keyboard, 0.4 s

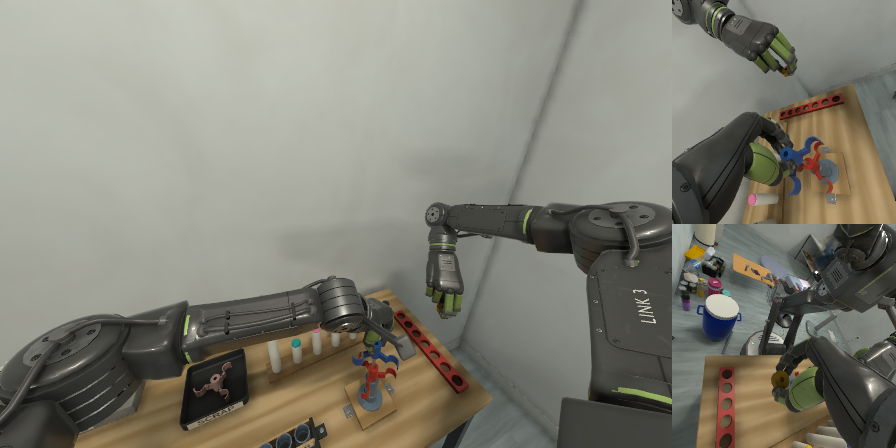R 267 425 409, 2 100 0, -19 0 -98, 22, tips 14 28 124, 23 64 125, 6 66 125, -10 43 56, -22 42 51. L 86 448 326, 2 100 3, -65 3 -76, 13, tips 15 -32 124, 24 -61 125, 6 -60 125, -10 -43 56, -22 -42 51. Base. Camera 669, 0 44 90, 100 0 0

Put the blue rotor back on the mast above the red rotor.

R> x15 L> a1 f20 x13 thumb -1 -1 0 index 0 1 0
